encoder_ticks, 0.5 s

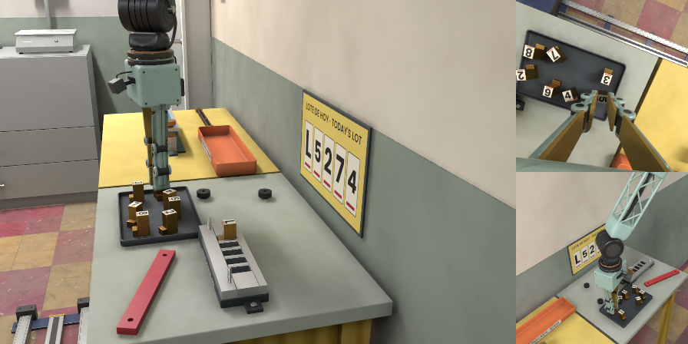R joints 30 49 99 0 32 49, 730 -398 54, 0 0 -100, 98 19 0, 21. Torso joints 163. Camera -301 -327 443, 90 -25 -35, -27 -96 0
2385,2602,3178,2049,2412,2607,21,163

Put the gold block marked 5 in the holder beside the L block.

2385,2577,3175,2049,2439,2607,17,163
